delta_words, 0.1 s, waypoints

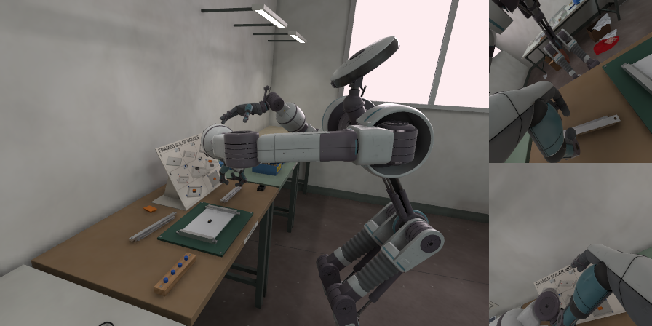R -44 220 1414, -49 43 -76, -81 9 58, 119, tips 21 -14 152, 30 130 154, 6 130 155. L -41 525 1283, -7 99 14, -99 -9 14, 16, tips 24 -32 134, 26 -83 136, 9 -54 93. Camera 1385, 1 30 95, 100 -4 0

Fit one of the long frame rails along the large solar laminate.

R up 1 tipaway 0 L right 3 down 6 away 15 tipnear 3 cw 7 tipright 3 open 1i500500500m500500500
